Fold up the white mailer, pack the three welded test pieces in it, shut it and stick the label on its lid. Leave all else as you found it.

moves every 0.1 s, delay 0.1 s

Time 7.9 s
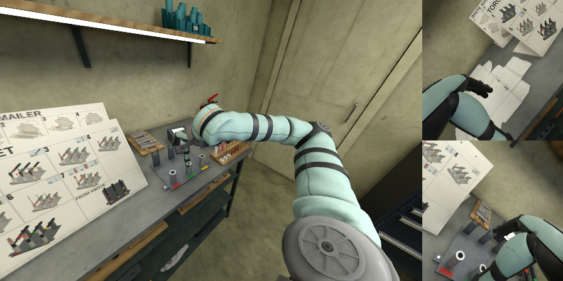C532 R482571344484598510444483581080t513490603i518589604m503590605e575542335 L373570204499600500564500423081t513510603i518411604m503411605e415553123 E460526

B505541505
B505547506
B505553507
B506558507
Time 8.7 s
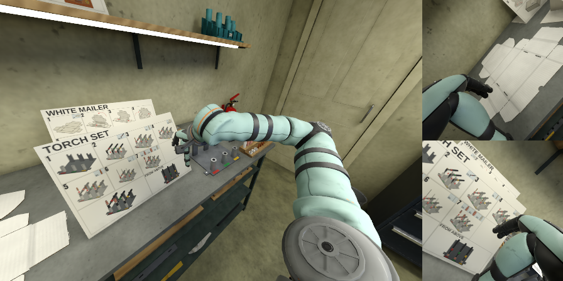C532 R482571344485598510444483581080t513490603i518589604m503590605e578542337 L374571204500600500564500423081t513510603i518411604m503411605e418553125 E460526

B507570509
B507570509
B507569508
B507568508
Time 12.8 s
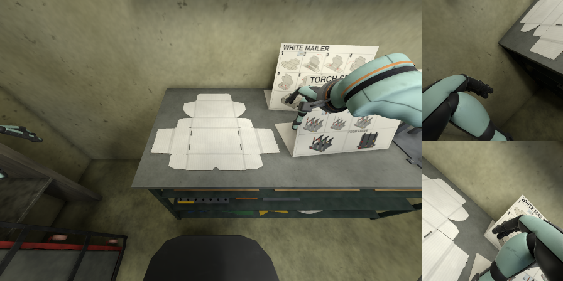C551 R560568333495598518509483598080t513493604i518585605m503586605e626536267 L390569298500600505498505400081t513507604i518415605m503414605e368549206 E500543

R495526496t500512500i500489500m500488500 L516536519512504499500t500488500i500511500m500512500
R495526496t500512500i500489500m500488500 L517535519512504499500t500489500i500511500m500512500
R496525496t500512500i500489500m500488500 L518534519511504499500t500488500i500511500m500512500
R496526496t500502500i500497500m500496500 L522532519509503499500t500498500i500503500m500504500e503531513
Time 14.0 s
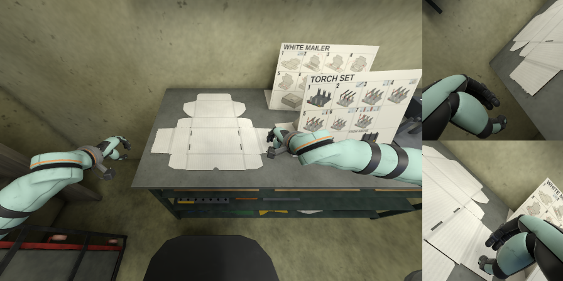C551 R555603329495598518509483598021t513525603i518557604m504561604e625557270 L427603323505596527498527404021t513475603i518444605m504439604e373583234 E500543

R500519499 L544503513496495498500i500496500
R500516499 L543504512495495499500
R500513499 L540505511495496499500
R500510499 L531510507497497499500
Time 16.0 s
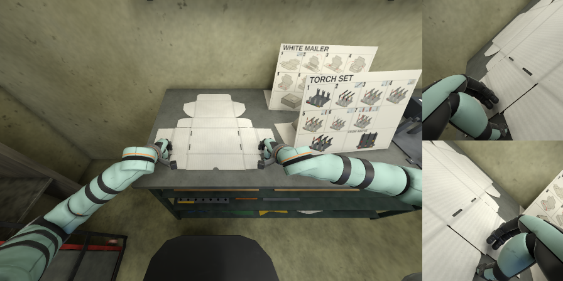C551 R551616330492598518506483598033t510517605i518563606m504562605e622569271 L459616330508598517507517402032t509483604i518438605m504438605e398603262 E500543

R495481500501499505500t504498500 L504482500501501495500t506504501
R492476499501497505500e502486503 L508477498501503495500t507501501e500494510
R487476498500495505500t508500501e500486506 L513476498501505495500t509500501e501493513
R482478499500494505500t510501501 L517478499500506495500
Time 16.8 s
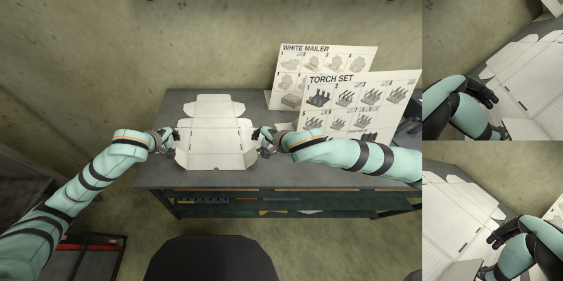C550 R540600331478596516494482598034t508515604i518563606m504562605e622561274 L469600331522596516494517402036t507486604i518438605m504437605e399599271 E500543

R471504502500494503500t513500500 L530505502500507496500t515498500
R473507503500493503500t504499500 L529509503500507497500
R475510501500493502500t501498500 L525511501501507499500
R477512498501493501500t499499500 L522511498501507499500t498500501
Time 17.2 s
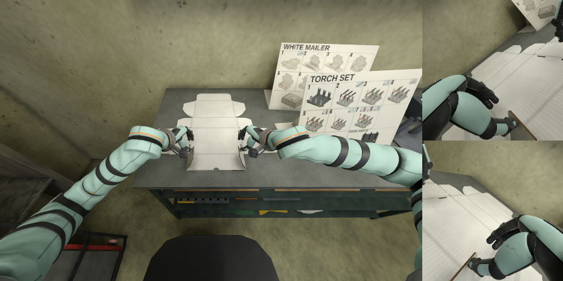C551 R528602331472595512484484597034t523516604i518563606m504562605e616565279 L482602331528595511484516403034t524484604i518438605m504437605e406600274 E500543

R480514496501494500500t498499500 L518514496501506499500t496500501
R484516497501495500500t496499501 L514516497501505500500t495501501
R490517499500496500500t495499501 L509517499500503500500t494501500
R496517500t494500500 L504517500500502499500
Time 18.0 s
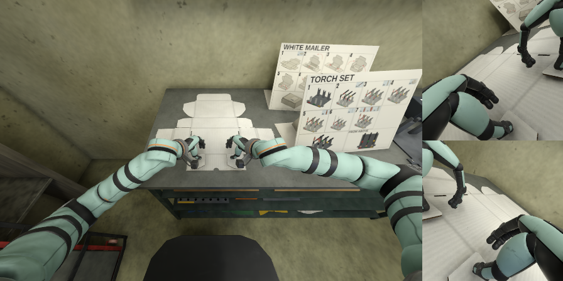C551 R520614331471595509475483595033t514516605i518563606m504562605e610576282 L490614330530595509475517405033t516483605i518438605m504437605e410605272 E500543

R504484500501503498500e501488505 L496486500501497503500t494502500
R507469500502506495500 L492470500502493505500t495502500
R511467499502507494500 L488466499502493506500
R514471498501506495500t501500499 L485471498501494506500t500501500
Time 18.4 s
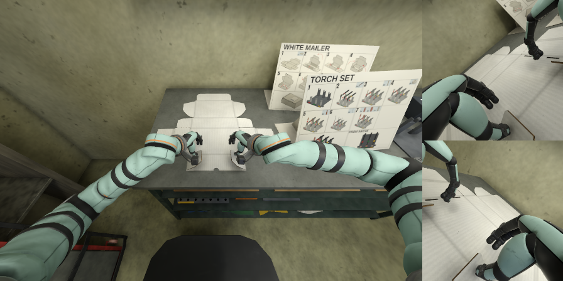C551 R523606330476596512480482596034t509516605i518563606m504562605e610571283 L487606330524596512480518404034t510484605i518438605m504437605e411603274 E500543

R515473498501505495500t503500500 L484473498501494505500t502500500
R517476502500505495500 L483475503501494505500t503500500
R525485523500507495500 L475485524500493505500
R532494545500509495500 L467494545500491504500
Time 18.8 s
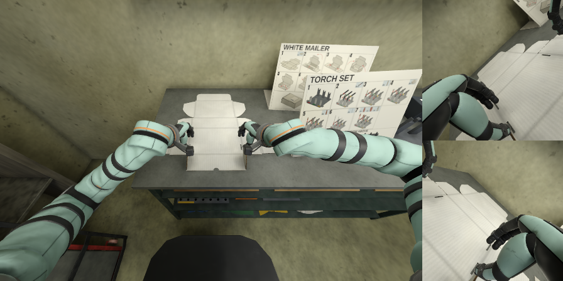C551 R530596333484598515487483598034t512516605i518563606m504562605e613563285 L480596333516597516487518402034t512485605i518438605m504437605e411599280 E500543

R534500555501510495500 L464500554500491504500
R533503557501510495500 L465503556501491504500
R528511555501509494500 L470510555501492503500
R523518554501508492500e479507518 L476518554501493502500
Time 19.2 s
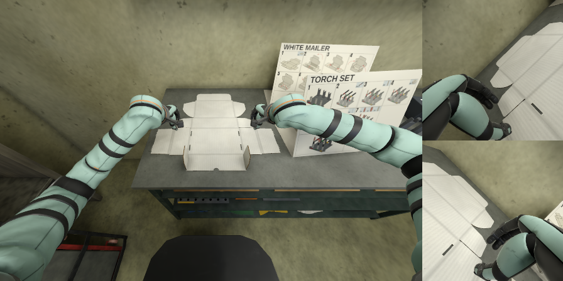C551 R545597356494598516500484599034t512516605i518563606m504562605e612560285 L465597356508598516499516401034t513484605i518438605m504437605e408592284 E500543

R518523553501507491500 L480523553502494501500
R515526550501506491500 L483525550502495500500
R510528537501504493500 L487527537502496500500
R506527522501503495500 L492527521
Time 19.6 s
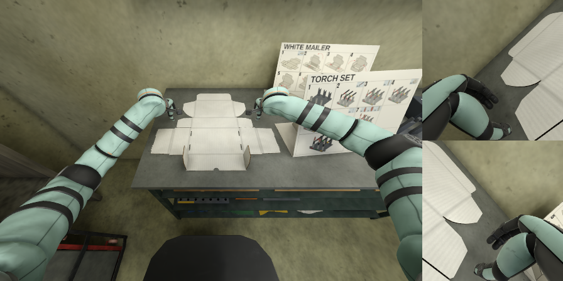C551 R554608378507599515507484598034t512516605i518563606m504562605e602563293 L456608378506598516507516402034t513485605i518438605m504437605e412588289 E500543

R502522508 L497522508
R500515500 L499515501
R500508498 L500507499
L500505499
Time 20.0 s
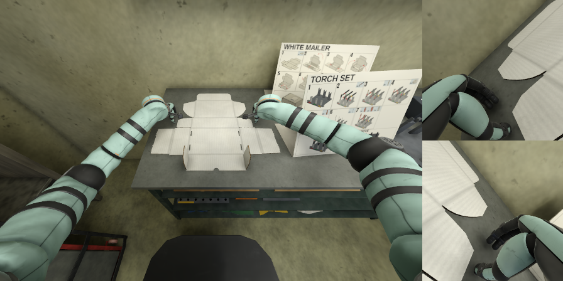C551 R555616383510598516509483598033t512517605i518563606m504562605e596568296 L455616383505598518508517402033t513483604i518438605m504437605e415589290 E500543

R499503501
hold
R499503501501499502500t501498500 L501505500
R495503501501497509500t501498500 L507504500500500499500e502499501
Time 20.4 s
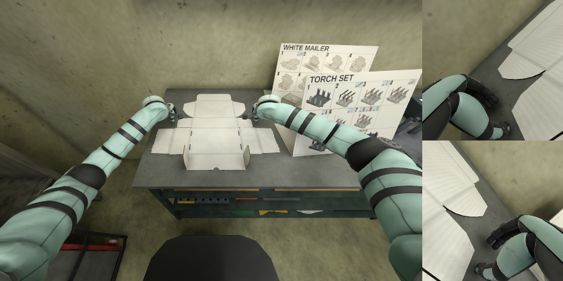C551 R555616383510598516509483598033t512517604i518563606m504562605e596569296 L455616383506598518508517402032t513483604i518438605m504437605e415589291 E500543

R490502500501495516500t502498500 L512504499500501498500t500503501
R486502500501496513500 L504503499
R484501500t504497500 L492503499t503505501
R482501499t504497501 L485503499t503506501
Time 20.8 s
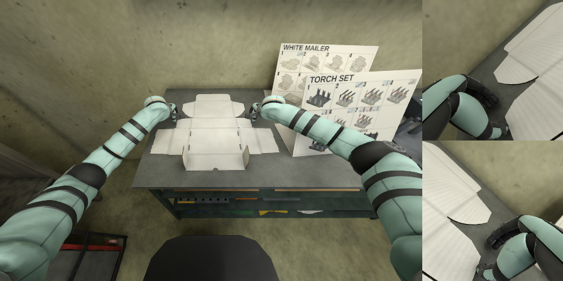C551 R550617383493598517506483598032t510517604i518563606m504562605e597570294 L457616383507598517508517402031t512481604i518438605m504437605e415589291 E500543

R481501499 L483503499t501506501
R481501499t506496501 L484503499t500506501
R482501499t507496501e490501505 L485504499t500506501
R488501499t508496501 L491504499t500506501
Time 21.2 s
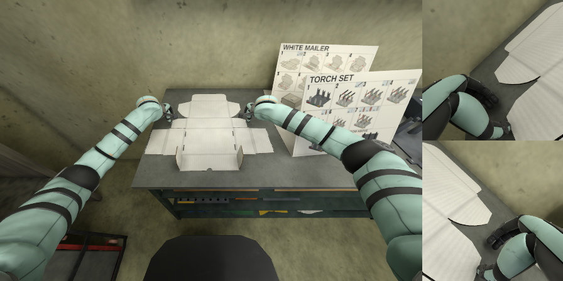C551 R543617383493598517506483598033t509517604i518563606m504562605e594571296 L450616383508598518508517402033t513483604i518438605m504437605e411589289 E500543

R493500500501500501500t509497501 L496503499
R495495500501500503500 L499497500501501499500t499507501
R495489500500499504500t510498501 L501491500501501497500
R493481500500498505500 L504483500501502495500
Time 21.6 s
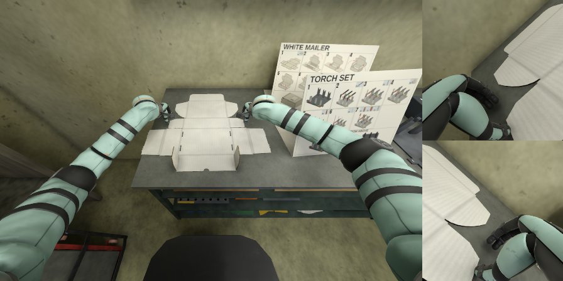C551 R541615383491598518506483598036t512514605i518563606m504562605e593570296 L448615383509598518507517402037t510487605i518438605m504437605e409588288 E500543

R491476498501497505500 L509477498501503494500t505501500
R486476497501495505500t508501500 L515475498500505495500t508499500
R482478498500493505500 L519477499500506495500t511498500
R478481500500493506500t509500500 L522481500500507494500t513498500
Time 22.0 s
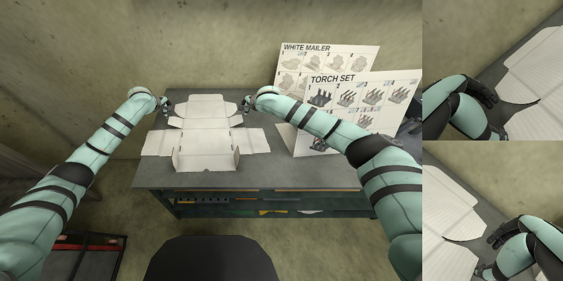C551 R538606383484597517501483598035t511515605i518563606m504562605e595567297 L452606383516597517502517402038t504488604i518438605m504437605e409586289 E500543

R475486501500493505500t509500500 L525486501500508494500t515497501
R473492501500493504500t509500500 L529492502500507496500t517497501
R472498501500493504500 L531499502500507497500t517496501
R472503502500493503500t504500500 L531507502500507497500t515496500
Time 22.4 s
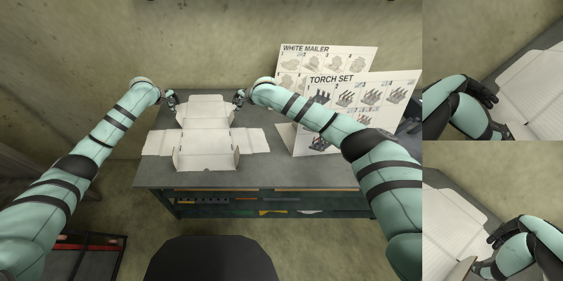C550 R527600384476596515491483598033t518516604i518563606m504562605e592564301 L463599384524596515492517402036t513486604i518438605m504437605e412582294 E500543

R472507503500493502500 L529510503500507497500t505497500
R474511501500493501500 L525511501501507498500t501499500
R476511497500493501500t497500500 L522511498501507499500t499499500
R481514495501494501500t496500500e485505503 L519514496501506500500t497500500
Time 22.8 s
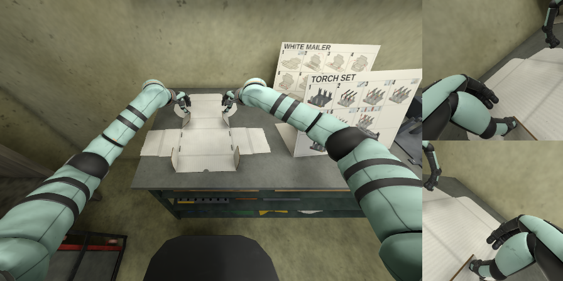C551 R516603384472595511481483597034t520516604i518563606m504562605e584566301 L474604383528595511482517403033t523483604i518438605m504437605e418583294 E500543

R486517497501495500500t495500500e486506502 L515516497501504500500t496500500
R491517498500496500500t495500500 L510517498500503499500t495501500
R495517499500497500500t495500500 L504517499500503500500t493501500
R498512499t496499500 L501512499t492501500
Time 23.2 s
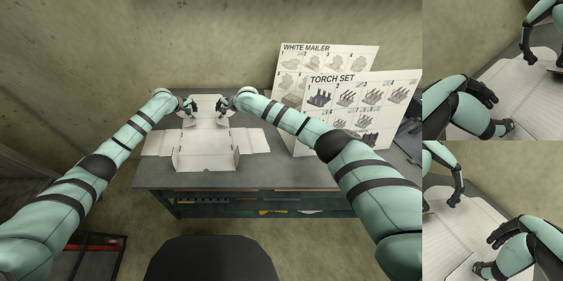C551 R510611384471595509474483595033t515516604i518563606m504562605e579569302 L480611383529595510476517404033t519483604i518438605m504437605e422586295 E500543

R501507499t497499500 L500507499t493501500
Lt494501500
R501498499500501500500 L499500499500499500500t494501501
R503484500501504497500 L495486500501496503500t494502501
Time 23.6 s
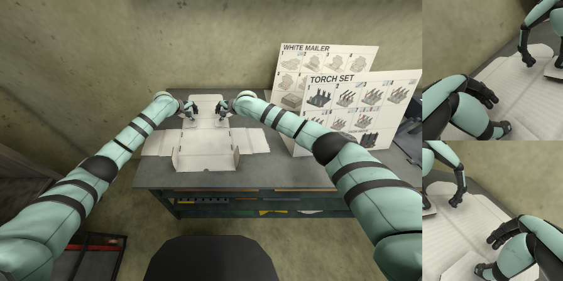C551 R510614384471595509474483595033t512516604i518563606m504562605e578571302 L480614384529595510475517405032t514482604i518438605m504437605e423587295 E500543

R506469500502506495500 L491471500501494505500t496503501
R511466498501506495500 L488466498501494505500
R515470497501506495500t501500500 L486470497501494505500t502500500
R516473498501506495500 L485473498501494505500t503499499
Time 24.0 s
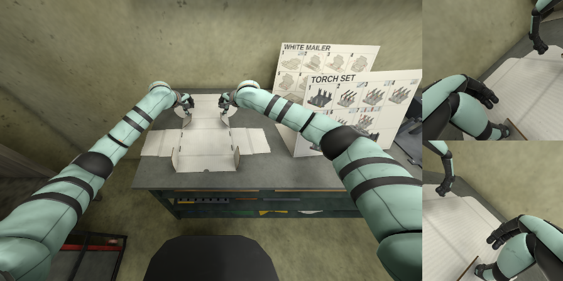C551 R514603383478597513481483597034t511515604i518563606m504562605e581566302 L476603383522597513482517403035t509485605i518438605m504437605e421583295 E500543

R519477496501506495500 L482476497501494505500t503499499
R532485486500507495500 L468486486500493505500
R547494475500509496500 L455495474500491504500t501500500
R553500468500510496500e545495477 L449500468500490504500e460506475
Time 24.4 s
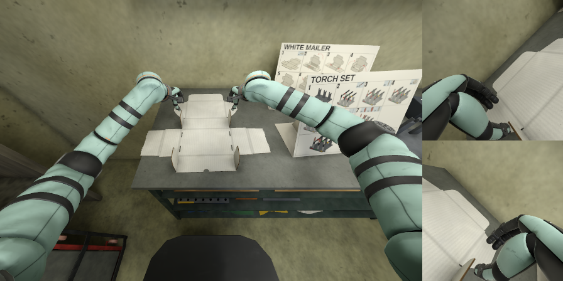C551 R526595380486598516490482598034t512516604i518563606m504562605e588561301 L464596379514598516491517402034t512484604i518438605m504437605e415581294 E500543

R553505466500509496500 L449503467500491504500
R549513466499507497500 L453511467500493503500
R546521467499506498500 L456519468499494502500
R543525468499506499500 L458523468499495501500
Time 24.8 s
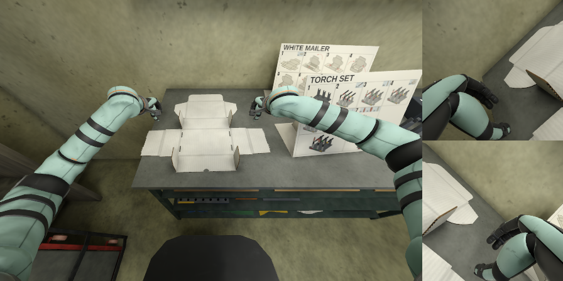C551 R549599366493598518501482598034t512516604i518563606m504562605e608560290 L442599366507598518502518402034t512484604i518438605m504437605e397584282 E500543

R540526469499505500500 L461525469499495500500
R530526475499503500500 L468526474499496500500
R519526484499502500500 L477525481
R510523493 L488523490
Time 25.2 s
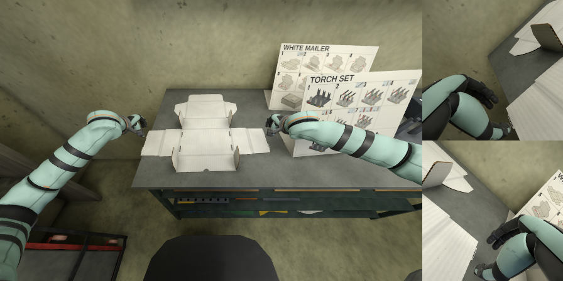C551 R564611355494598519507482598034t512516604i518563606m504562605e620562276 L427610354506598518509518402034t512484604i518438605m504437605e385588265 E500543

R504517498 L496518497500499500500
R500509499 L500509499
L500502499
Rt501500500
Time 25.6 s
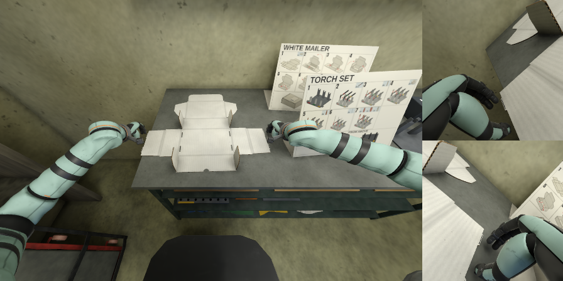C551 R565617354494598518508482598034t512516604i518563606m504562605e621565273 L425617353505598518510518402034t512484604i518438605m504437605e385591260 E500543

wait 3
Rt501498501 L501498499
L501497499
Rt502498501
hold
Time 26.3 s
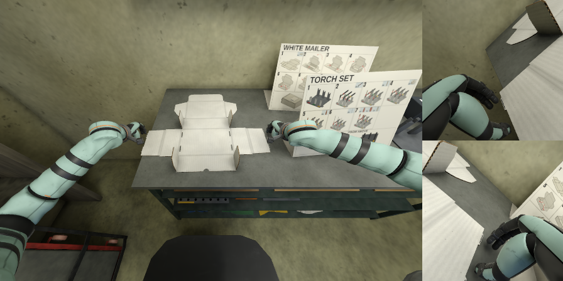C551 R565617354495598518508483598033t512517604i518563606m504562605e621565274 L425617353505598518510518402034t512484604i518438605m504437605e385591260 E500543

hold
R500489500e501492502 L500487500
R500480500 L500478499
R499489500501499500500t500499500 L500488494500499500500
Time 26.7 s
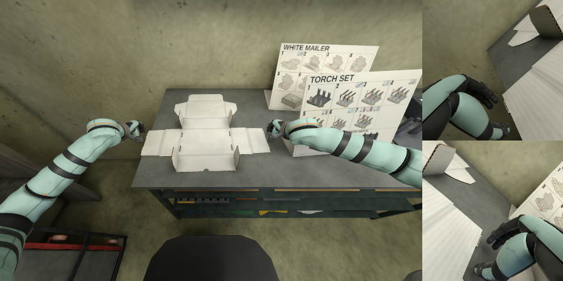C551 R565614354495598518508483598034t514516605i518563606m504562605e621563274 L425613353505598518510518402034t512484604i518438605m504437605e384590261 E500543

R498505499500498500500t499500499 L499504489500498500500
R499511499500498500500 L499511491
R500511499t499501500 L500511497
R500506500 L500507499
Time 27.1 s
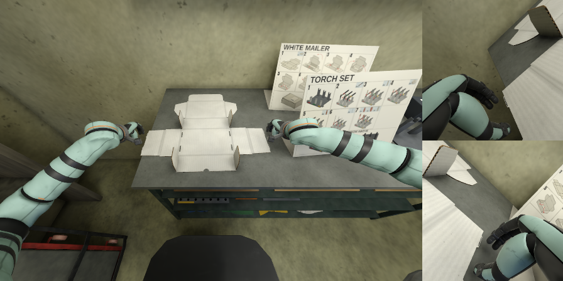C551 R565616354494598518506483598034t513516604i518563606m504562605e621563274 L425615350505598518511518402034t512484604i518438605m504437605e383590259 E500543

hold
hold
L501499500
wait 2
R495502499500503498500 L506499500499498502500
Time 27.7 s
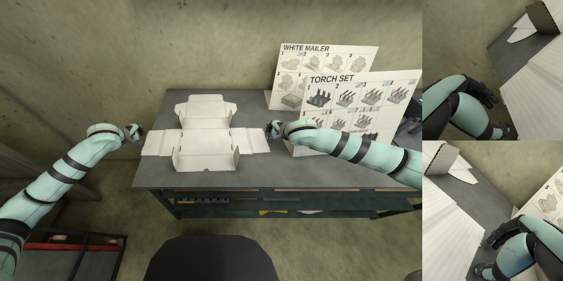C551 R565616354494598517506483598034t513516605i518563606m504562605e621564274 L425617350505598518511518402034t512484604i518438605m504437605e384591259 E500543

R490502499500504496500 L511499500499496504500
R491502500500503497500 L508498500500496503500
R496501500t503499500 L503497500t501500500
R498495500t505498500 L501493500
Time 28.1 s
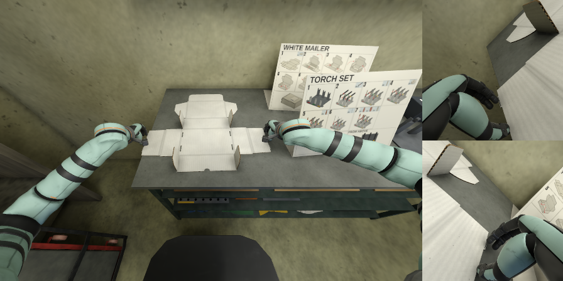C551 R562617354498599517509483598032t509517604i518563606m504562605e619566277 L427616350500598518515517403033t511484604i518438605m504437605e387593261 E500543

R498488500501500501500t507498500 L502488500t503501500
R495482500t507498501 L504483500500501499500t504501500
R492478499501500502500t507499501 L507479500500501498500
R488478498501500503500t508499501 L511479499501500497500t507501501
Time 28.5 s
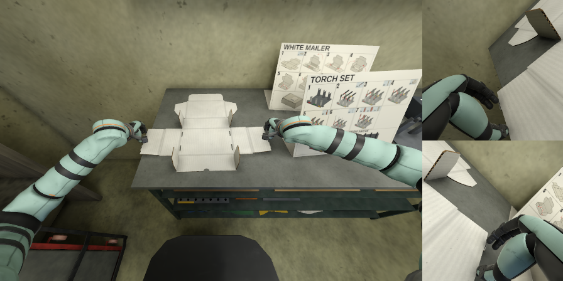C551 R562613354498598517509483598034t509516604i518563606m504562605e619564277 L428612350501598518514517403034t508484604i518438605m504437605e386591262 E500543

R484480498500499503500t510500501 L515481500501500497500t510500501
R482483499500499504500t512499501 L518483500500501496500t512501501
R480486500500498505500t514499501 L520486501500502495500t514501501
R478491500500496507500t516499501 L522491501501504493500t517501501
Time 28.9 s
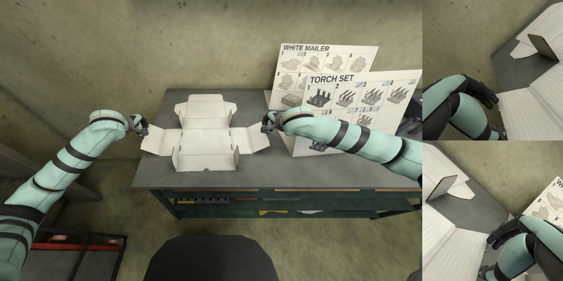C551 R557604355495598518508482598033t505517604i518563606m504562605e618561280 L433604351504598518514517403033t504483603i518438605m504437605e388589267 E500543

R476496500500495508500t518499500e495502506 L523497502501505492500t519501501
R476500501500494507500t520498500 L523501503500506493500t520502501
R478505503500493506500t519497500 L522506504500507494500t520503501
R480508504500492504500t512496500 L519509505501508495500t513504501
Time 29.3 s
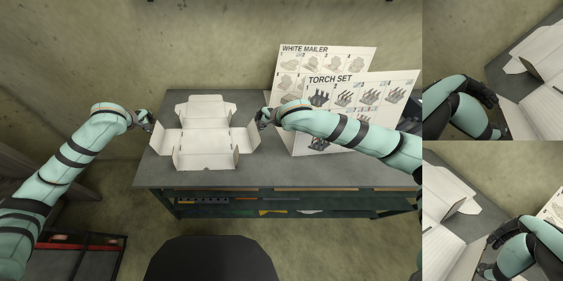C550 R548599356484597517502483599031t515519603i518563606m504562605e616561284 L442599353514597518508517402031t514481604i518438605m504437605e390589273 E500543

R483504503501490502500t505496501 L516505504501510498500t505504501
R483488500502486499500t501497501 L517488501501515501500t501503501
R480472493501481496500t499498501 L518473498501519505500t499501500
R474476478500478493500t496499501 L516476500500522507500t497500500
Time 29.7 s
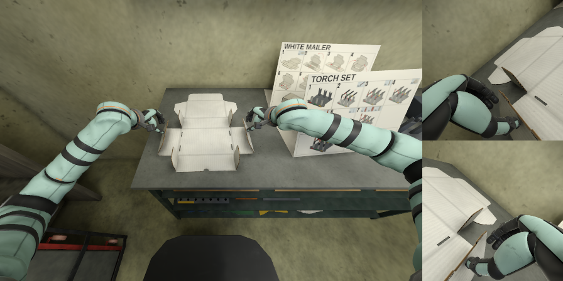C551 R540599354479597514486483598036t527514604i518563606m504562605e614561283 L450599352520597515492517402036t527486605i518438605m504437605e392588272 E500543

R468487465498476492500t491501501 L513486506498523508500t491499500
R465493461496476491500t489502500 L512492509496524509500t489498500
R464494460496476491500t490503499 L512494511496524509500t489498500
R464495459496475491500 L511495511497524508500
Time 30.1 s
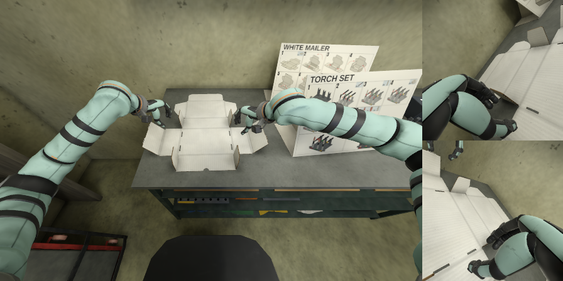C551 R529593345486599507456487589036t521514605i518563606m504562605e611555288 L456593354513599508461512409035t521486605i518438605m504437605e394580282 E500543

R463495459496475492500t497501500 L511496511497524507500
R463498460497475492500 L509498511497524506500
R463503462498475493500 L508501512498525505500
R463510467498475495500 L507502514498525503500
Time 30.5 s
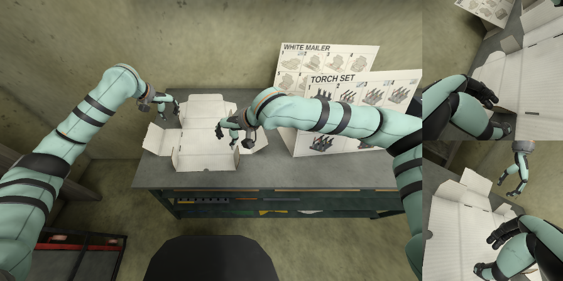C551 R513591327498600500426499567034t513516604i518563606m504562605e602551295 L460591359502600500430501429034t513484605i518438605m504437605e401574291 E500543

R464517471499475496500 L507504515498525503500
R464521474500474497500 L506505515498525503500
R464524476500474498500 L506505515498525503500
R464526477500475499500 L506504515498525502500
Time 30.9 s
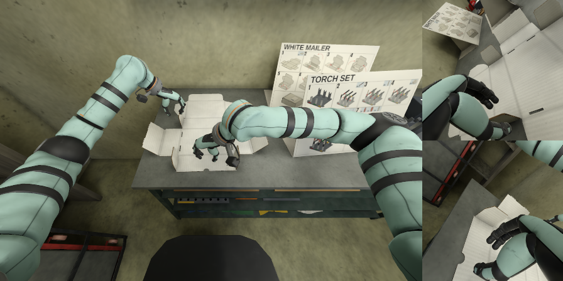C551 R495599312508600500405507529034t513516605i518563606m504562605e588556302 L464594366496600495406494465034t513484605i518438605m504437605e413569299 E500543

R467524478500476499500 L505504513498523502500
R480514486501485500500 L503502507499514502500
R494504494 L502499500500505501500
hold
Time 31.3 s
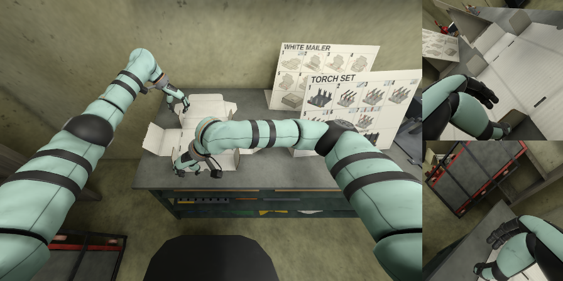C551 R482608304509600503400509497034t513516605i518563606m504562605e574564305 L465596372492599494400492497034t513484605i518438605m504437605e430560306 E500543

hold
hold
hold
R500498500 L500499498
